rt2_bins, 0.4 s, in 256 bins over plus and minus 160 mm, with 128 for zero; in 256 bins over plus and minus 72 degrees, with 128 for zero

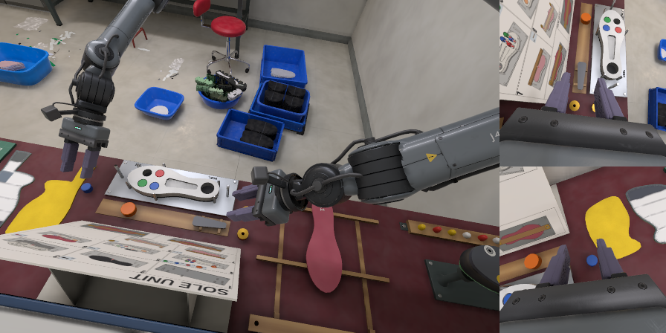R 646 -55 97, 63 40 -67, 54 -84 0, 45. L 408 290 167, 44 -54 -72, -78 -62 0, 40. Base. Camera 580 458 646, -44 -39 -81, -76 64 10

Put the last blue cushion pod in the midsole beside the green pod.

0 133 124 109 129 128 130 134 128 128 128 128 128 128 146 128 128 128
